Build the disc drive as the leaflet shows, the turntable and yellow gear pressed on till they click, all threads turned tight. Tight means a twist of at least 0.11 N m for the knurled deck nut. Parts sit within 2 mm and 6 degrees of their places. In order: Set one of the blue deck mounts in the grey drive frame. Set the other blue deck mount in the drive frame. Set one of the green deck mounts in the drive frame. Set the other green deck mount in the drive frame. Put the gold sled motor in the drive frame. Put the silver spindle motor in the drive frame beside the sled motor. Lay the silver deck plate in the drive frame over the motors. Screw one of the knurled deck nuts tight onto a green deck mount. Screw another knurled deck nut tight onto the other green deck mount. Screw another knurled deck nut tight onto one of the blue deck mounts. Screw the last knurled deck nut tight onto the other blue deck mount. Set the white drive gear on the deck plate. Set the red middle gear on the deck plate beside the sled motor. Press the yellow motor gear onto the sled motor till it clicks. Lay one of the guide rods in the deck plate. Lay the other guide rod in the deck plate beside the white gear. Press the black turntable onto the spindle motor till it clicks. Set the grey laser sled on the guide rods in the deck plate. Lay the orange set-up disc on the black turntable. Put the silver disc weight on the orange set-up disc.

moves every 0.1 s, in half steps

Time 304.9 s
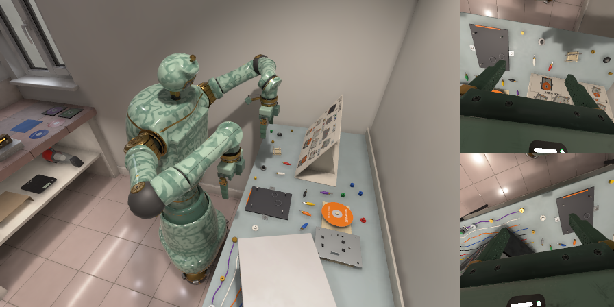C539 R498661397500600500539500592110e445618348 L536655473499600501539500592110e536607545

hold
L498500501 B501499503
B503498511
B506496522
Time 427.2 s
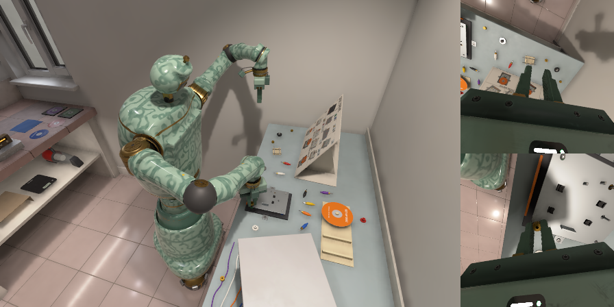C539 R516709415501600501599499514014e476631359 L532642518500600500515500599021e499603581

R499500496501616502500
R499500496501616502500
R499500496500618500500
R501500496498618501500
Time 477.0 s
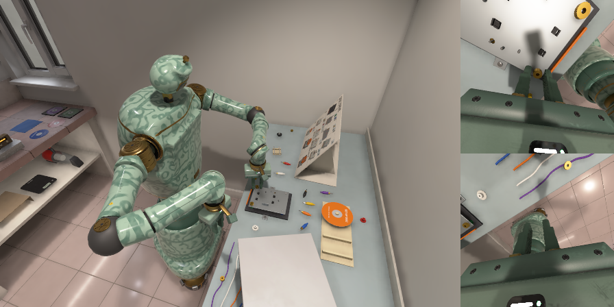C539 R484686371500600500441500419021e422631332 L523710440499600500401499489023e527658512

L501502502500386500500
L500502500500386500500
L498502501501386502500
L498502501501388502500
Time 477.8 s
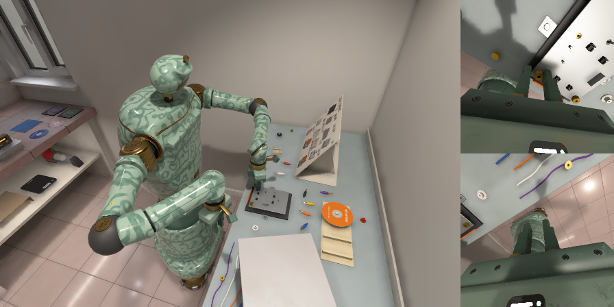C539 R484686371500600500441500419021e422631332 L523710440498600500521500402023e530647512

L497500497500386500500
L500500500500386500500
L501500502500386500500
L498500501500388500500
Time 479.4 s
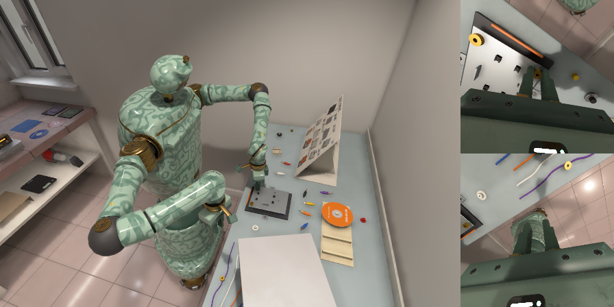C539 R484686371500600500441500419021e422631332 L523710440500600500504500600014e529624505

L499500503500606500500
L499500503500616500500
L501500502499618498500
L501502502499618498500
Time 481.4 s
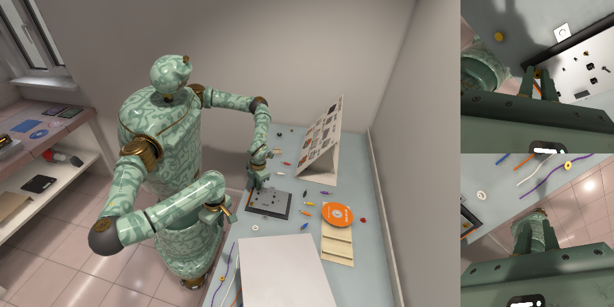C539 R484686371500600500441500419021e422631332 L522710439498600500546500411014e530645511

L501502504499570498500
L501502504499594498500
L501502504500582500500
L500500500500466500500
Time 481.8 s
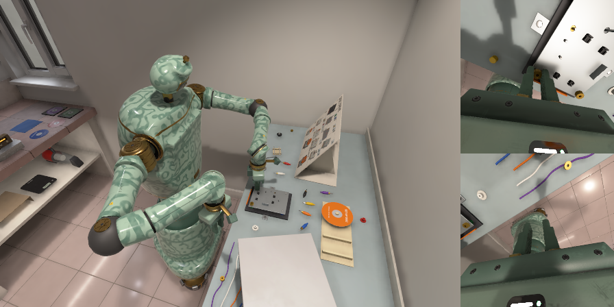C539 R484686371500600500441500419021e422631332 L522710439498600500500500400014e530648512

hold
hold
hold
hold
L499498503500500500510
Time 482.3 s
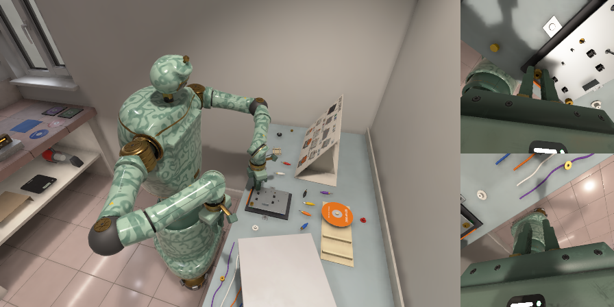C539 R484686371500600500441500419021e422631332 L522710439499600500525500403014e530646511

L499500503500500500507
L500500500
hold
hold
hold
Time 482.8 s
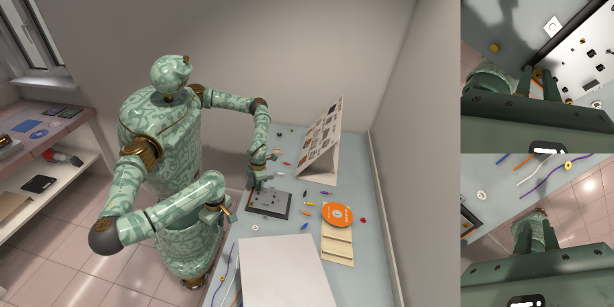C539 R484686371500600500441500419021e422631332 L522710439499600500525500403021e530646511

L500484500
L501468504500498500500
L507458517500480500500
L517458534500460500500
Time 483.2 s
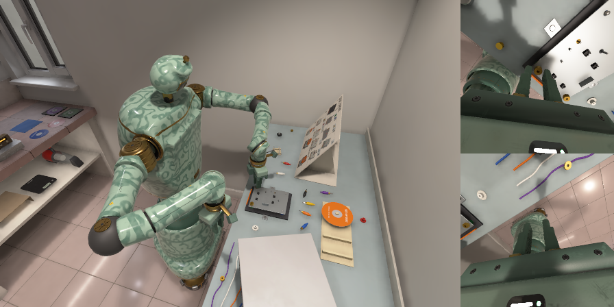C539 R484686371500600500441500419021e422631332 L523705441499600500531500405021e531642513

L531468557500444500500
L540480573500434500511
L542488581500430500500
L543492583500432500500
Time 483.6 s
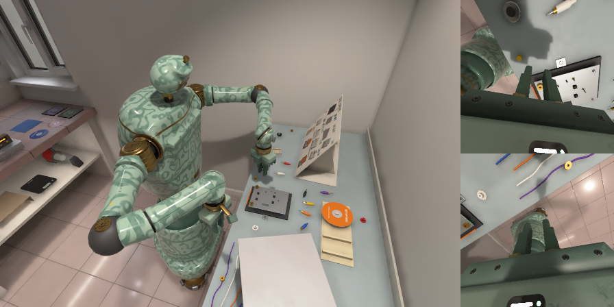C539 R484686371500600500441500419021e422631332 L531700455499600499570500428021e532635527

L543498583500432500500
L545500582500430500500
L545500582500430500500
L545498582500432500500
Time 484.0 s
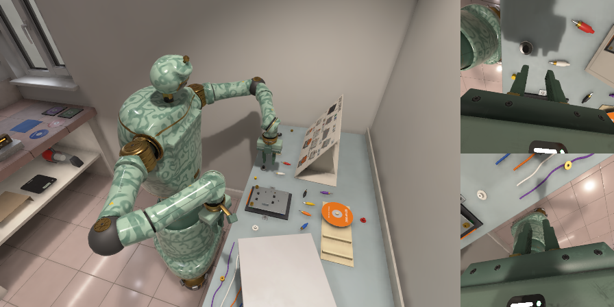C539 R484686371500600500441500419021e422631332 L541700472500600498596499472032e530633544

L543498583501432502500
L543500583503432501500
L542500581502432499500
L542500581500432500500
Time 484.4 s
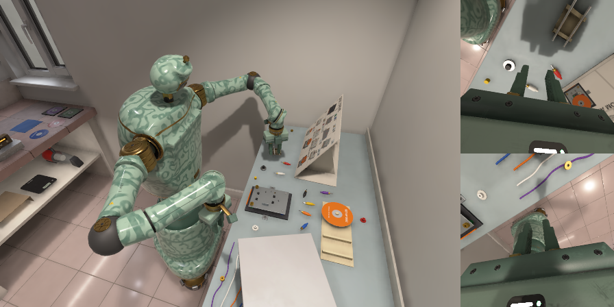C539 R484686371500600500441500419021e422631332 L550700489500600499597500522032e526631557

L543498583500432500500
L543498583500430500500
L543498583502430499500
L543500583502432499500
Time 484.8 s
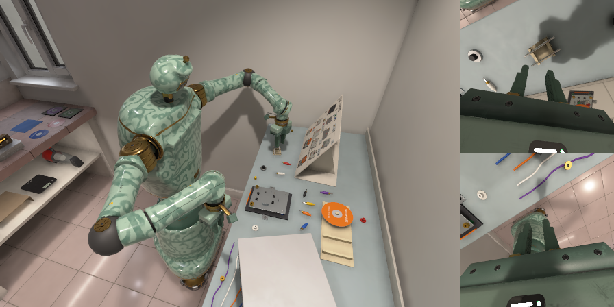C539 R484686371500600500441500419021e422631332 L559700507500600499574500568032e520630567

L542500581500432500500
L542498581500432500500
L543498583500432500500
L543500583500432500500
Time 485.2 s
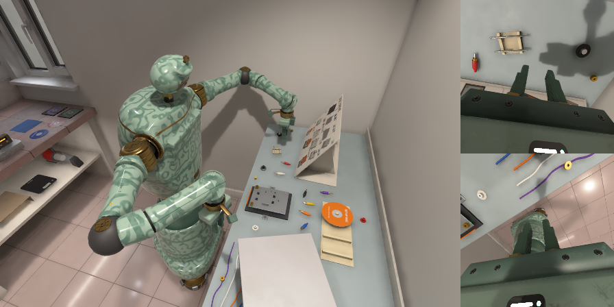C539 R484686371500600500441500419021e422631332 L569700524500600499531500595032e516630573

L542500581500432500500e494494508
L542500581500432500500
L542500581500430500500
L542506581502430499500
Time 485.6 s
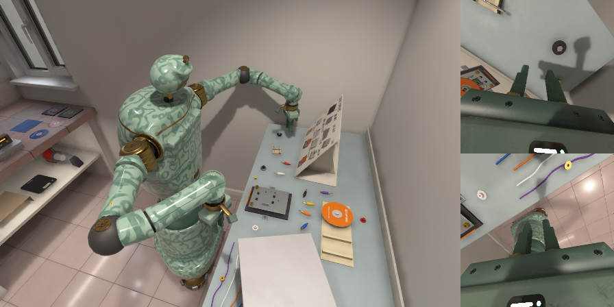C539 R484686371500600500441500419021e422631332 L578700541499600499480501598032e515630574

L541514577502434499500
L537522570500436500500
L528532554500444500500
L517538534501456497500
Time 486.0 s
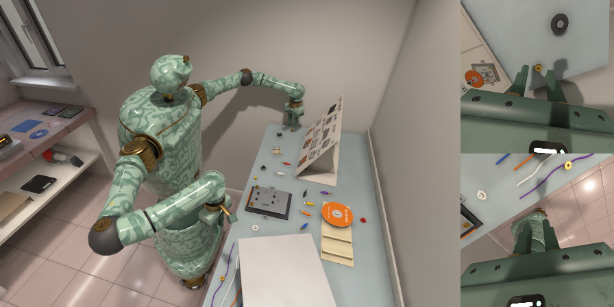C539 R484686371500600500441500419021e422631332 L586705556499600499438500579032e518633571

L509526516501476497500
hold
hold
hold
